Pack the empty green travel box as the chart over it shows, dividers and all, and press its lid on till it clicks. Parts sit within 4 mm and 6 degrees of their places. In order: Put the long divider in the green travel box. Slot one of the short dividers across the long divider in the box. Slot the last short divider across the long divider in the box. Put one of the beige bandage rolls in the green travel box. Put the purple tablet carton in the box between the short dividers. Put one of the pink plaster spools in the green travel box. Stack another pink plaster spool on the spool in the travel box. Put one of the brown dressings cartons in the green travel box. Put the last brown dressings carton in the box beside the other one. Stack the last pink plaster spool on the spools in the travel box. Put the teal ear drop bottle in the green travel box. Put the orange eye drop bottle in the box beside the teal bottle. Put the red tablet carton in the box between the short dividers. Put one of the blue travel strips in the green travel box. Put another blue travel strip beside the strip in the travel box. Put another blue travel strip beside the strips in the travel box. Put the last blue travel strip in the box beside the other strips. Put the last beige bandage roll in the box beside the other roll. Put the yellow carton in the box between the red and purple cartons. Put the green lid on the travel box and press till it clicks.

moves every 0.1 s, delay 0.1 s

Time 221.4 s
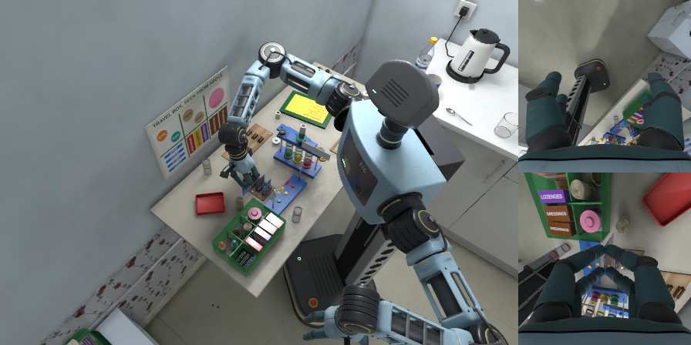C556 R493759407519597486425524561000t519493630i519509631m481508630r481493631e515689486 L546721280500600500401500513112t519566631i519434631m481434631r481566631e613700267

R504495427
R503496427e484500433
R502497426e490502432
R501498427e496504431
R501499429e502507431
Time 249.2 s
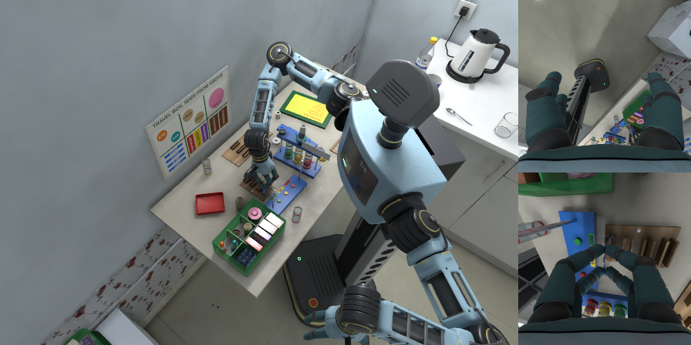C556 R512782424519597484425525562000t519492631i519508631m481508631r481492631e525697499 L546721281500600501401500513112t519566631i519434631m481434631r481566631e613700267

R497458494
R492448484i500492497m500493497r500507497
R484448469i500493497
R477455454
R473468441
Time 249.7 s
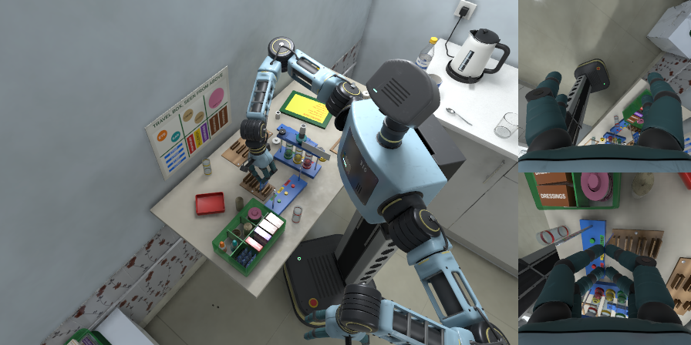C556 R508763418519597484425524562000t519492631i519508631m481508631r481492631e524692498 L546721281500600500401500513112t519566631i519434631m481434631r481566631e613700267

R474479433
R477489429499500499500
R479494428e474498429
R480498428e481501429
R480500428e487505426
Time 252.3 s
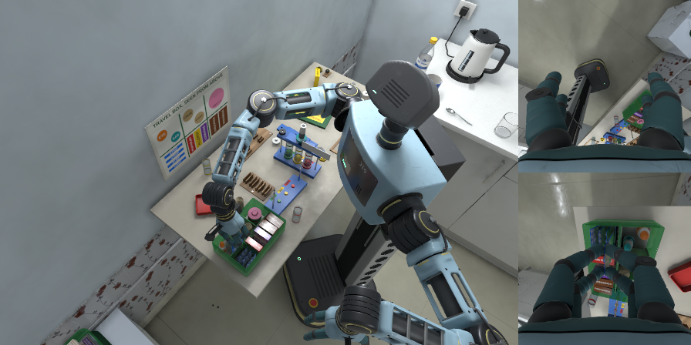C556 R485762357520596483425526561000t519492631i519508631m481508631r481492631e506695435 L546721280500600501401500513112t519566631i519434631m481434631r481566631e613700267

R498505504496500494500
R498515503498500493500
R498524501501500494500
R499531499503500495500
R498531498504500496500
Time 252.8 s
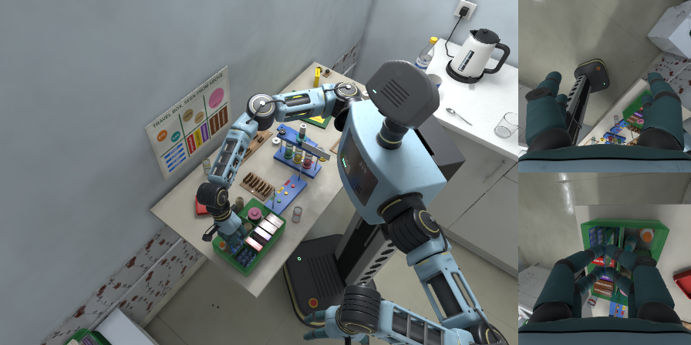C556 R484766358528594481427534560000t519492631i519508631m481508631r481492631e505700435 L546721281500600501401500513112t519566631i519434631m481434631r481566631e613700267

R499524499
R500515500t500504499i500492496
R501509502
R502508502
R502509502
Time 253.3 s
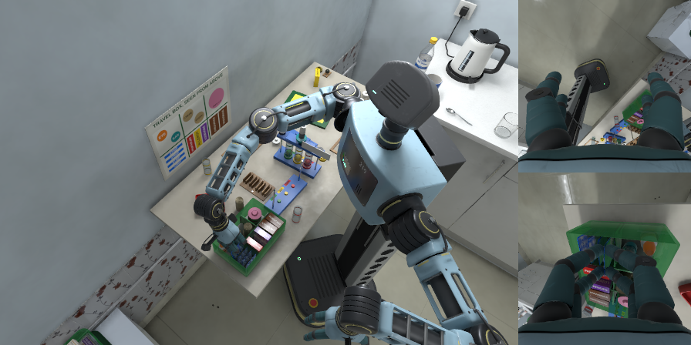C556 R484776357531594484429534561000t519492631i519507631m481508631r481492631e507706428 L546721280500600501401500513112t519566631i519434631m481434631r481566631e613700267

R501510501
R500507500
R500504499
R502502502497500503500
R504503505494500506500
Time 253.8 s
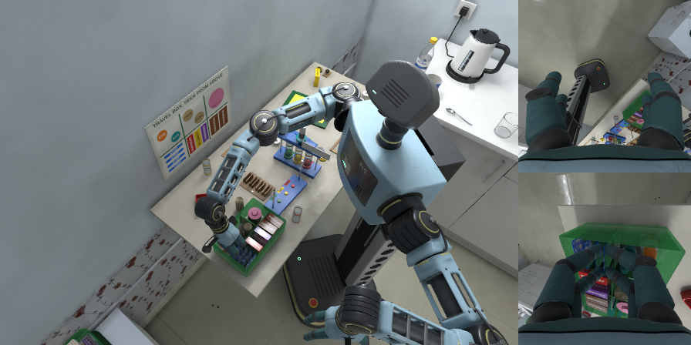C556 R484780356531594484429534561000t519492631i519507630m481508631r481492631e508708427 L546721280500600501401500513112t519566631i519434631m481434631r481566631e613700267

R506502506496500508500
R506501504499500508500
R505499501502500505500
hold
hold
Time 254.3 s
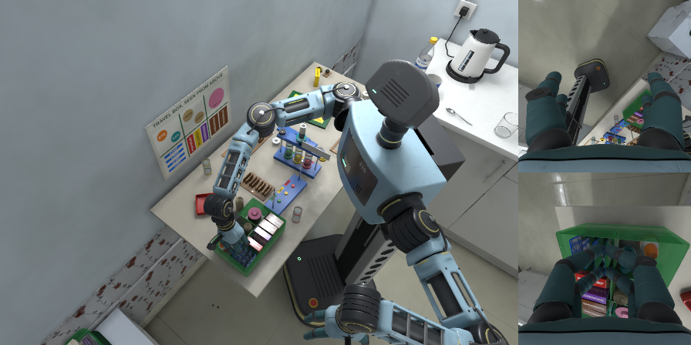C556 R485781357522596481425529560000t519492631i519507630m481508631r481492631e506706434 L546721281500600501401500513112t519566631i519434631m481434631r481566631e613700267

hold
hold
Ri500494498m500495498r500505498
Rt500501499i500498499m500498499r500502499
Rt500499500i500501500m500501500r500499500
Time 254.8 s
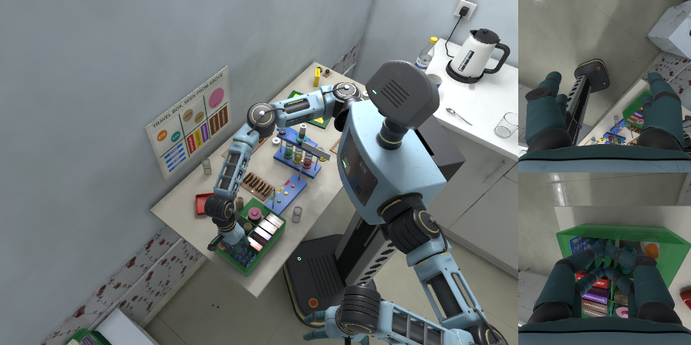C556 R485781357522596482425528560000t519492631i519508631m481508631r481492631e506705433 L546721281500600501401500513112t519566631i519434631m481434631r481566631e613700267

Rt500497500i500503500m500503500r500497500
hold
Rt500498500
Rm500501500
R501493501i500501500m500501500
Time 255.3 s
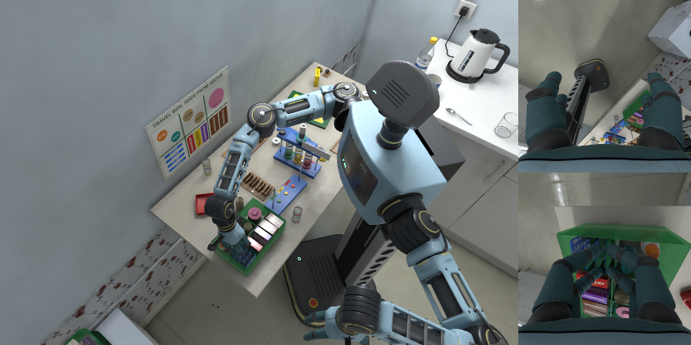C556 R485781357522596482425528560005t519489631i519511631m481510631r481489631e506705433 L546721280500600501401500513112t519566631i519434631m481434631r481566631e613700267

R501486501
R501481501r500499500
R502482502
R502488502
R501493501
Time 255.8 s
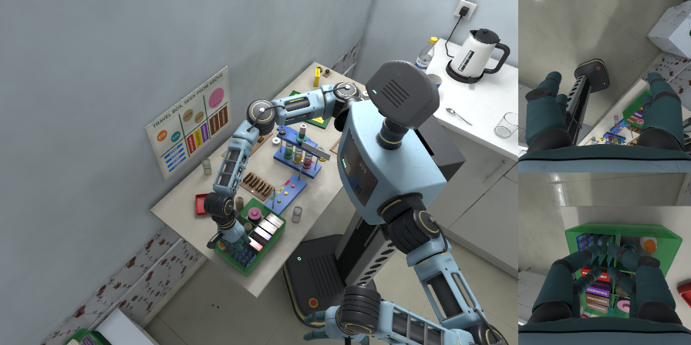C556 R485776357521596482425528560007t519488631i519511631m481511631r481488631e506703434 L546721280500600501401500513112t519566631i519434631m481434631r481566631e613700267

R501498501
hold
hold
hold
hold
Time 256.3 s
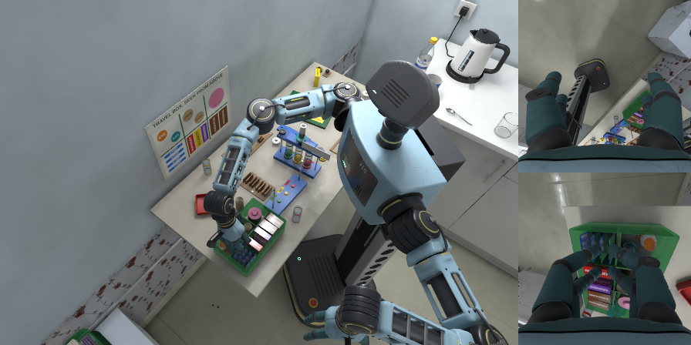C556 R485774357522596482425528560007t519488631i519511631m481511631r481488631e506702434 L546721280500600501401500513112t519566631i519434631m481434631r481566631e613700267

hold
hold
hold
hold
R499491508500505501500t500490500i500510500m500510500r500491500
R496483516501511502500t500478500i500522500m500522500r500479500e496483516
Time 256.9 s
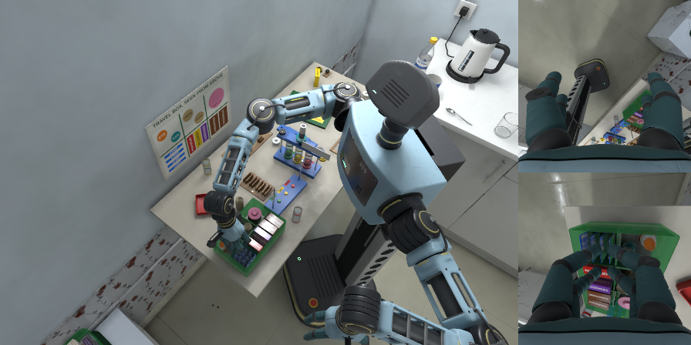C556 R485774357522596482425528560007t519488631i519511631m481511631r481488631e506702434 L546721280500600501401500513112t519566631i519434631m481434631r481566631e613700267

R490481531503523503500t500480500i500521500m500521500r500480500e495475532
R486485545505534503500r500486500
R485492558506542504500
R487497564507545503500
R492501568508546502500
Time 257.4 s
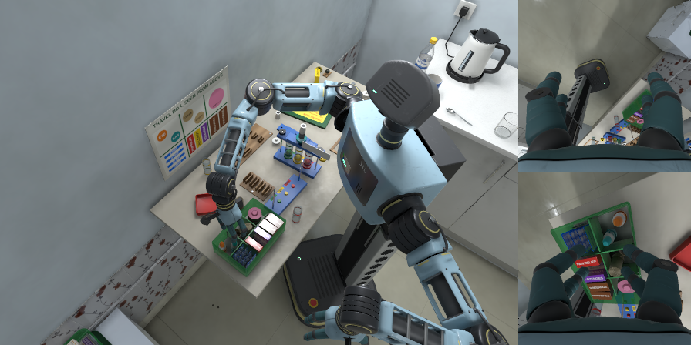C556 R481768371510598481452522585051t519467631i519533631m481533631r481467631e504692449 L546721280500600501401500513112t519566631i519434631m481434631r481566631e614700267

R497504567509547501500e509479542
R501505562509547500500e510481534
R504505554509547499500e509486525
R506504545509545497500e507497522
R507505537509542496500e504502515
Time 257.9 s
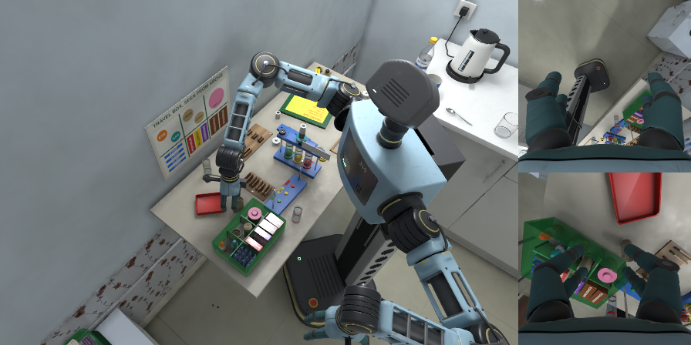C556 R480770399498599490520510598052t519466631i519534631m481534631r481466631e509683468 L546721281500600501401500513112t519566631i519434631m481434631r481566631e614700267

R506510527507534497500e502506511
R504514519505524498500e499509504
R503514511503514499500e498512503
R502511505e498512502
R502507502
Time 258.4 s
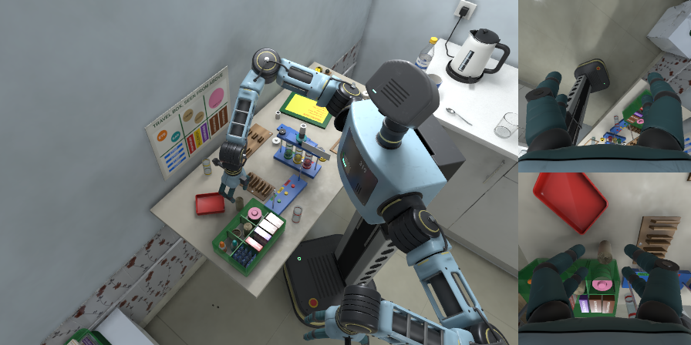C556 R482774410500600499563501578052t519466631i519534631m481534631r481466631e510686474 L546721281500600501401500513112t519566631i519434631m481434631r481566631e613700267

R501504501
hold
hold
hold
R500510500t500505500i500495500m500495500r500505500
R500520499499499500500
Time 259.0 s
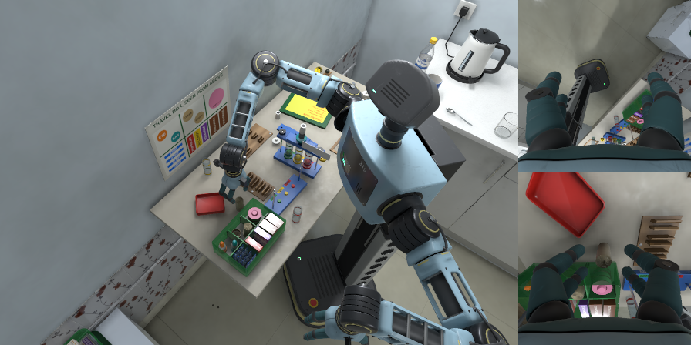C556 R482776410500600500564500577052t519466631i519534631m481534631r481466631e509688474 L546721281500600501401500513112t519566631i519434631m481434631r481566631e613700267

R500525500t500505500i500495500m500495500r500505500
R500521500t500501500i500498500m500499500r500501500
R501512501t500507498i500490498m500490498r500510498
R501505501t500502500i500497500m500497500r500503500
R501501501t500507499i500491498m500491498r500510498
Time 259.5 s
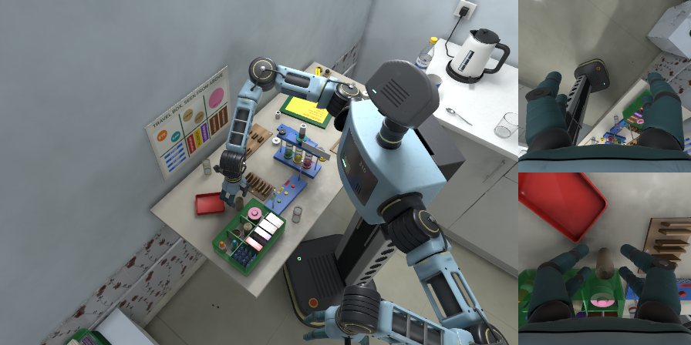C556 R482785410500600500563500577039t519473631i519528631m481528631r481473631e508692472 L546721280500600501401500513112t519566631i519434631m481434631r481566631e613700267

Rt500499501i500502501m500502501r500498501
hold
hold
Rt500507500i500493500m500494500r500507500
Rt500512500i500488500m500488500r500512500
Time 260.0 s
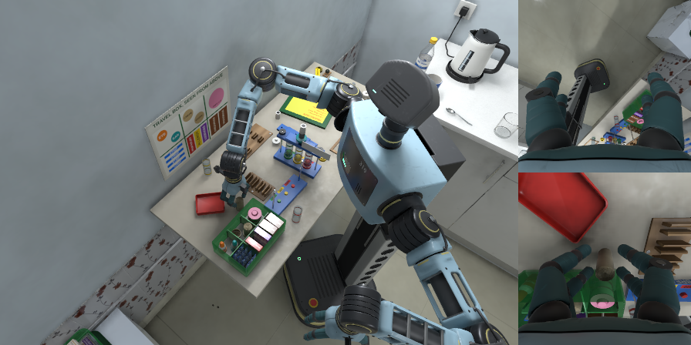C556 R482785410500600499563500577035t519474631i519526631m481526631r481475631e508692472 L546721280500600501401500513112t519566631i519434631m481434631r481566631e613700267

Rt500511500i500488500m500488500
Rt500501499i500498499m500497499r500504499
Rt500499498i500498497m500493496r500507496
Ri500499498r500508496
hold
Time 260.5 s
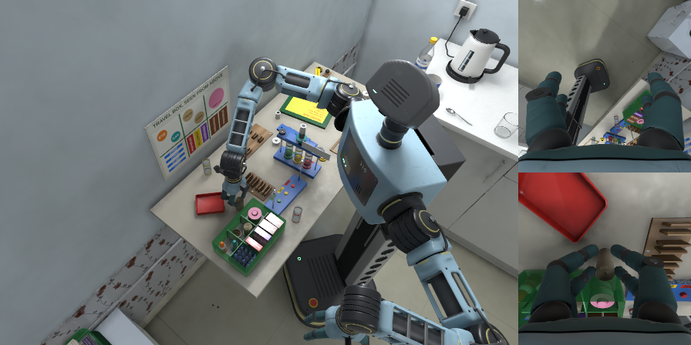C556 R482785410500600499563500577016t519484630i519516630m481522631r481479632e508692472 L546721281500600501401500513112t519566631i519434631m481434631r481566631e613700267

Rm500493498
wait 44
R501497501
R501488501
R501476501
R500459499
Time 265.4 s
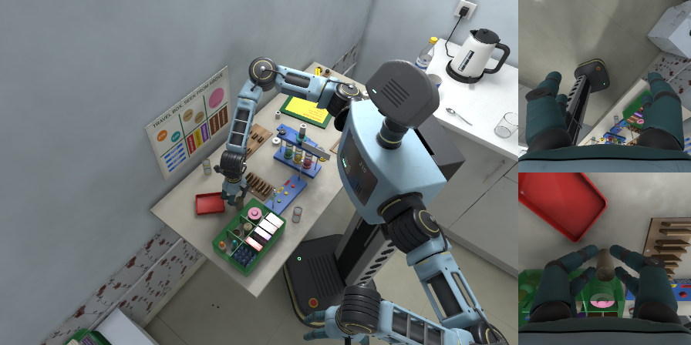C556 R482784410500600499563500577015t519484629i519514629m481522631r481480631e508692472 L546721281500600501401500513112t519566631i519434631m481434631r481566631e613700267

R500448496
R498447488
R497454478e499481484
R496467464e494486468
R496477452500499499500
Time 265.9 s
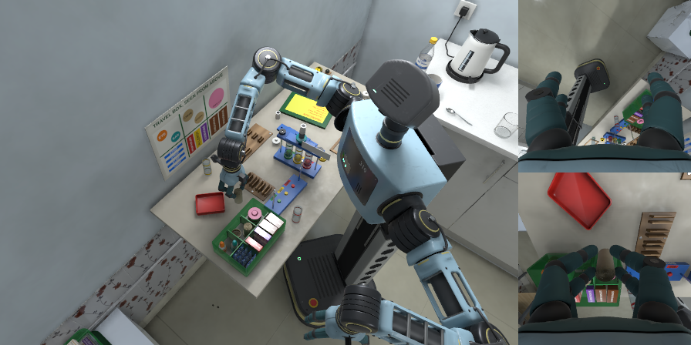C556 R481764406500600499563501577015t519484629i519514629m481522631r481480631e510684473 L546721281500600501401500513112t519566631i519434631m481434631r481566631e613700267

R498487446
R500493446499499500500
R501504459
R501511474
R501514489
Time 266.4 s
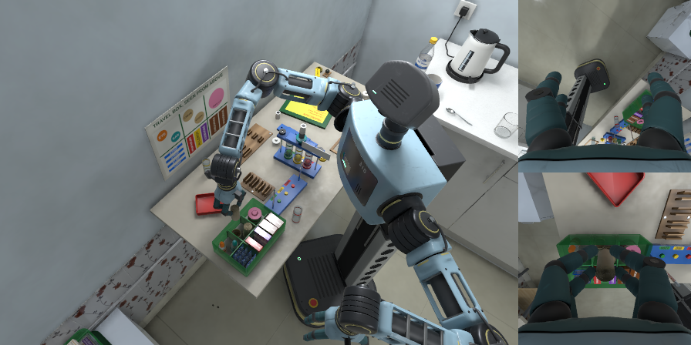C556 R479758384501600500562500578015t519484629i519514629m481522631r481480631e506683453 L546721280500600501401500513112t519566631i519434631m481434631r481566631e613700267

R500511498
R501507502
R500504502
R501501501
hold
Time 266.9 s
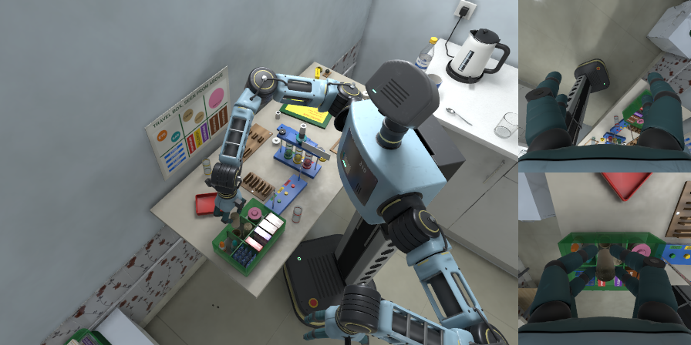C556 R479763381501600499563500578015t519484629i519514629m481522631r481480631e505685450 L546721281500600501401500513112t519566631i519434631m481434631r481566631e613700267

hold
hold
hold
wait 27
R502506504496500503500
R504513506492500506500
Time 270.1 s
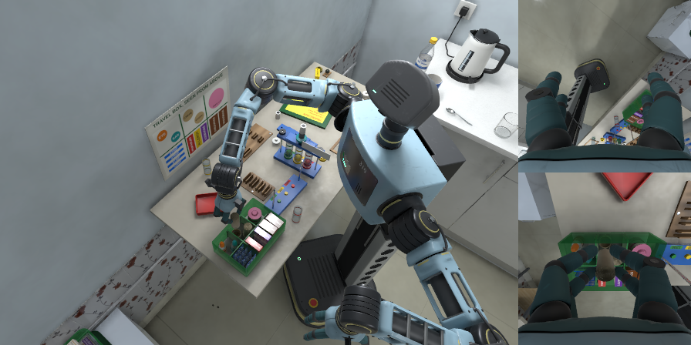C556 R479763381500600499563501578015t519484629i519514629m481522631r481480631e505685450 L546721280500600501401500513112t519566631i519434631m481434631r481566631e613700267

R506523509488500509500
R507529509486500510500
R506531508489500508500e500508517
R505529504
R503522502
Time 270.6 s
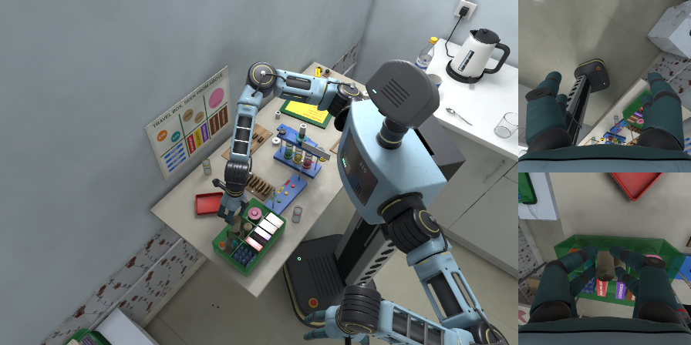C556 R480773383488598484561520576015t519484629i519514629m481522631r481480631e506687460 L546721281500600501401500513112t519566631i519434631m481434631r481566631e613700267

R501514500499500500500
R500507501
hold
hold
hold
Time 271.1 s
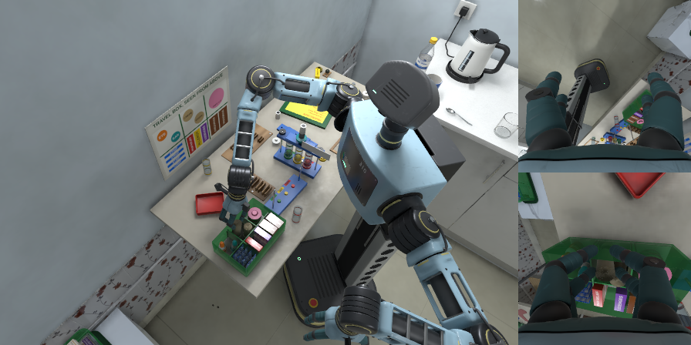C556 R481779383487598482561522576015t519484629i519514629m481522631r481480631e505690459 L546721280500600501401500513112t519566631i519434631m481434631r481566631e613700267

hold
hold
hold
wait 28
R501500501
R501503501500500501500
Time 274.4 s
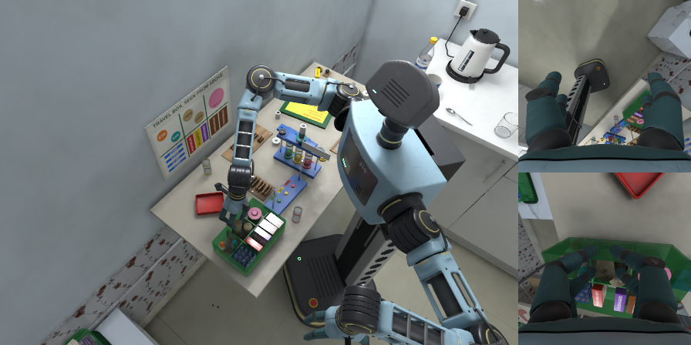C556 R481779383487598482561522576015t519484629i519514629m481522631r481480631e505690459 L546721280500600501401500513112t519566631i519434631m481434631r481566631e613700267

R501506502
R502506502501500501500
R502504502502500499500
R499502499505500496500
R497501496509500493500
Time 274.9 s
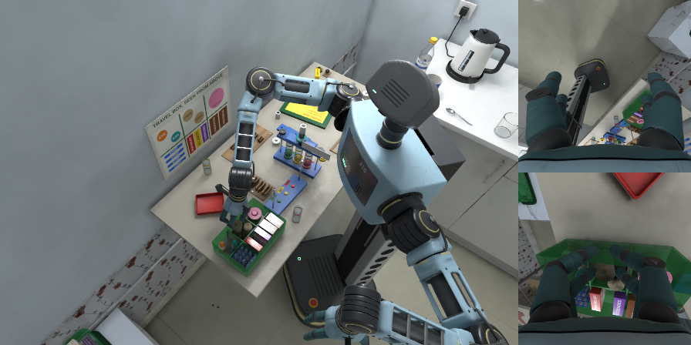C556 R481782384487598484561521576015t519484629i519514629m481522631r481480631e505691458 L546721280500600501401500513112t519566631i519434631m481434631r481566631e613700267

R494501493512500491500
R495501492513500490500
R497500494509500493500
R499500498505500496500
hold
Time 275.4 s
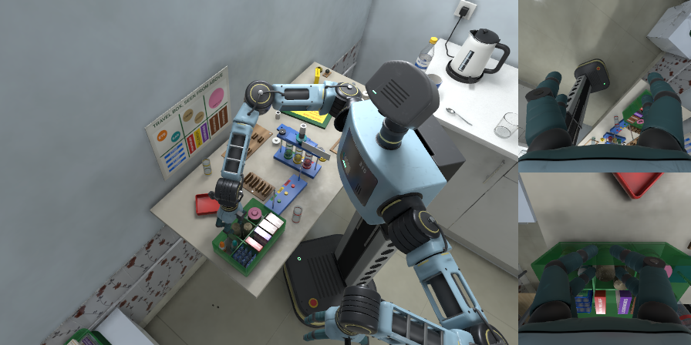C556 R479782381500600499563501578015t519484629i519514629m481522631r481480631e504694447 L546721280500600501401500513112t519566631i519434631m481434631r481566631e613700267

R501499502
hold
hold
hold
hold
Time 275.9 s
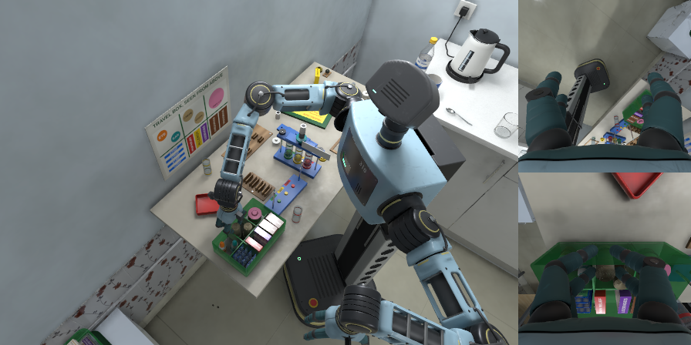C556 R479782381501600500562500578015t519484629i519514629m481522631r481480631e504695446 L546721281500600501401500513112t519566631i519434631m481434631r481566631e613700267

hold
Rt500499500i500502500m500494498r500505498
Rt500494501i500507501m500499499r500499499
Rt500491501i500511502m500503500r500495500
Rm500504501r500495501
Rt500495501i500506501m500504501r500496501
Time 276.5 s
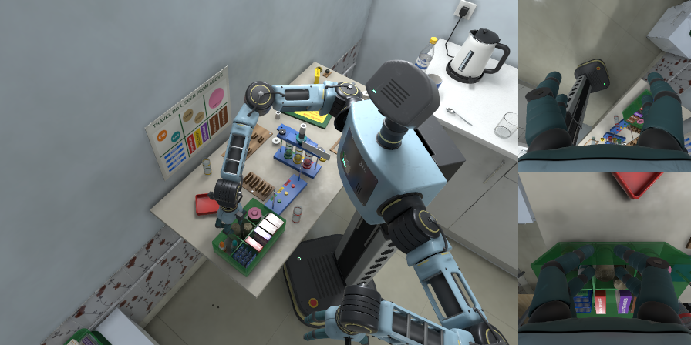C556 R479782381501600500562500578029t519477630i519522630m481523630r481477631e504695446 L546721280500600501401500513112t519566631i519434631m481434631r481566631e613700267

Rt500498501
Rm500501500r500499500
hold
R501493501
R501485501
R501479501
R501479502
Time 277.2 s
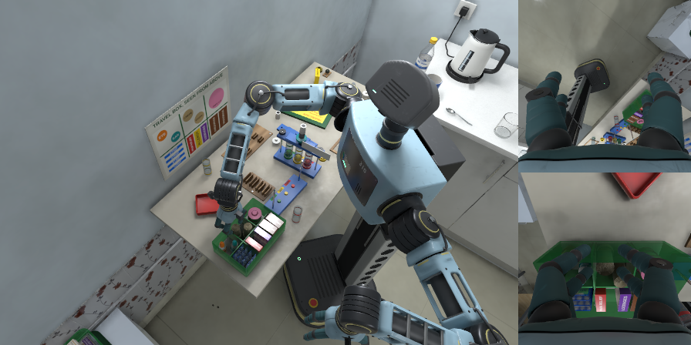C556 R479780381501600500562500578036t519474631i519526631m481526631r481474631e504694446 L546721280500600501401500513112t519566631i519434631m481434631r481566631e613700267

R501485502
hold
hold
hold
hold
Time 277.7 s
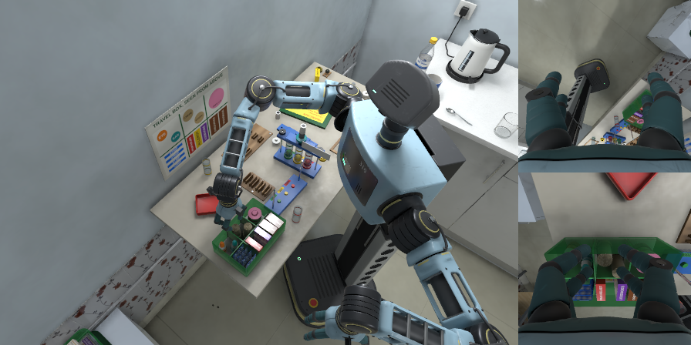C556 R479775381501600500562500578036t519474631i519526631m481526631r481474631e504691448 L546721280500600501401500513112t519566631i519434631m481434631r481566631e613700267

R503494511t500497500i500504500m500503500r500497500
R505489524499500500500t500496500m500504500r500496500
R509488545499500499500i500504500
R512491562498500498500e509486559
R515496574
R517500579499500497500
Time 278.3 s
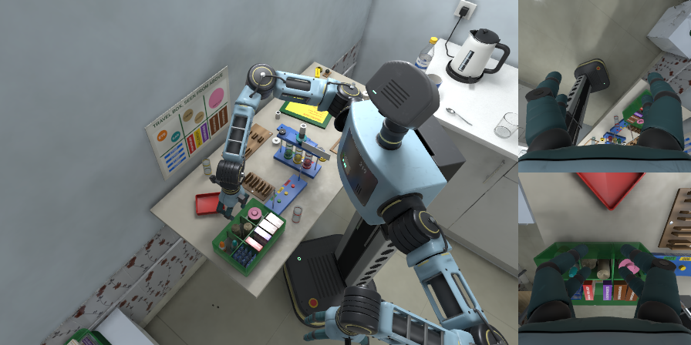C556 R482771393501600499562501578043t519470631i519529631m481529631r481471631e506687461 L546721280500600501401500513112t519566631i519434631m481434631r481566631e613700267

R518503580499501497500
R518504580499502496500e536516573
R519505579499504497500e545526572
R519507579499507497500e554530568
R520509579500510498500e562532561
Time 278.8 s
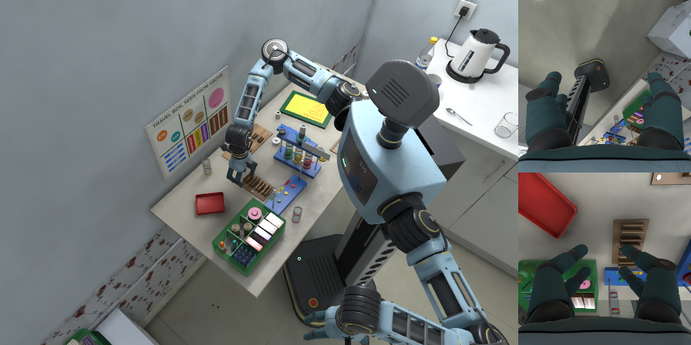C556 R490772427504600495564501577044t519470631i519530631m481530631r481470631e521690494 L546721281500600501401500513112t519566631i519434631m481434631r481566631e614700267

R520509579500513498500
R522510579501516499500
R522510578501518499500
R523511578501521499500
R524512577501522499500e571519513
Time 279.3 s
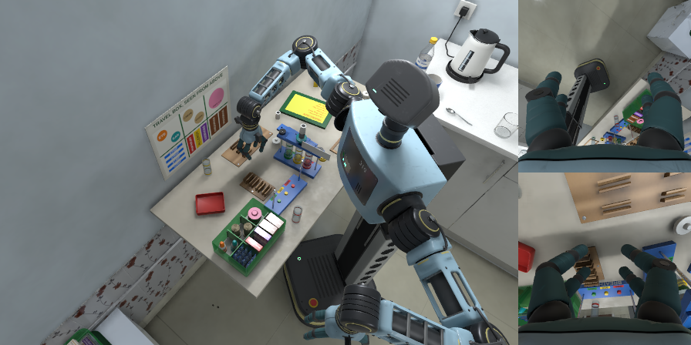C556 R499776461504600492578501562044t519470631i519530631m481530631r481470631e552702515 L546721281500600501401500513112t519566631i519434631m481434631r481566631e613700267

R525513577501525499500e569518506
R526513577501526500500
R528512577501526500500
R530510576501524500500e551508492
R533507575502523499500e543505491
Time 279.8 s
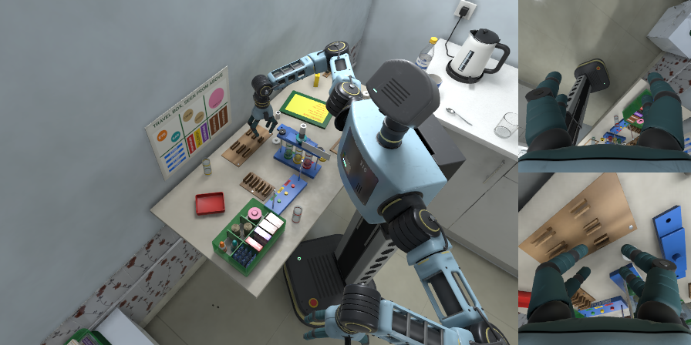C556 R510781494502600491595501530044t519470631i519530631m481530631r481470631e582709517 L546721281500600501401500513112t519566631i519434631m481434631r481566631e613700267

R535505574502521499500e537504490
R538503573502518499500e533500490
R540500571502516500500e528500490
R544497569502513500500e526499490
R546494568503511500500e521500491
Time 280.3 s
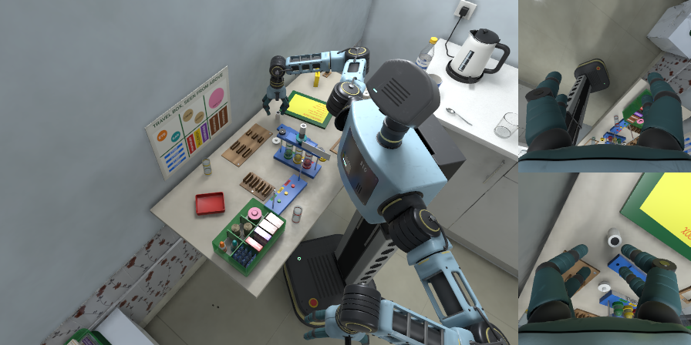C556 R526783526499600491600501500044t519470631i519530631m481530631r481470631e598711512 L546721281500600501401500513112t519566631i519434631m481434631r481566631e613700267

R548491566503508499500e518497492
R550489564503506499500e512495495
R552487561503504499500e510494496
R554485560503502499500e507494497
R554484559504501499500e502494500
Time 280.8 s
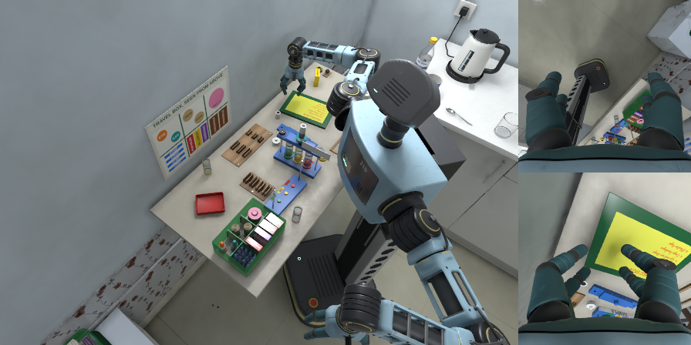C556 R547779554499600494599501488044t519470631i519530631m481530631r481470631e606710509 L546721281500600501401500513112t519566631i519434631m481434631r481566631e613700267

R554484559e495494503
R554486558504500499500e489496506
R551489555
R542495546503500499500
R531501534
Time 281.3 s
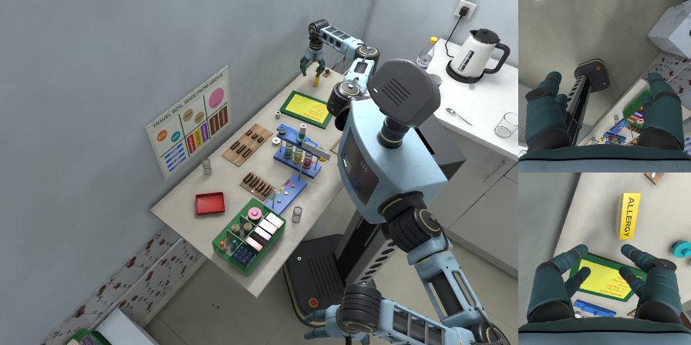C556 R571773578499600498599501487044t519470631i519530631m481530631r481470631e603708511 L546721281500600501401500513112t519566631i519434631m481434631r481566631e613700267

R518505519
R509506509502500499500
R503505502
R501503500
hold
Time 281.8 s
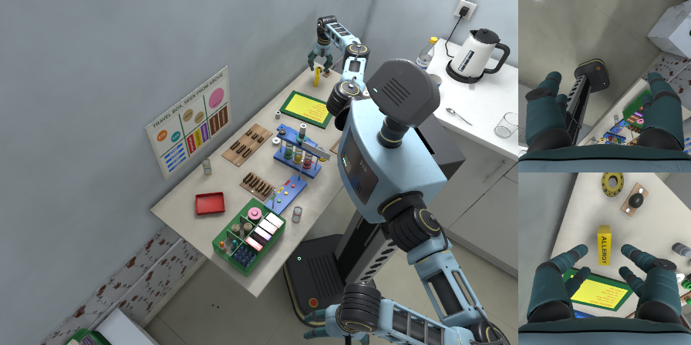C556 R580775587499600499599500487044t519470631i519530631m481530631r481470631e596709514 L546721281500600500401500513112t519566631i519434631m481434631r481566631e613700267

hold
R500500500
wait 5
R499499498
R499499497
hold
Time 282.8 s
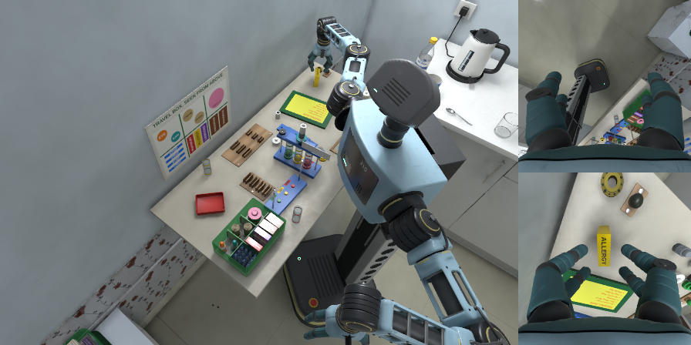C556 R580775587500600500599500487044t519470631i519530631m481530631r481470631e596709514 L546721281500600500401500513112t519566631i519434631m481434631r481566631e613700267

hold
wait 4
R500501498t500505500i500495500m500495500r500505500
R500504497
R500510497t500505500m500495500r500505500
R500517497t500501500m500499500r500501500
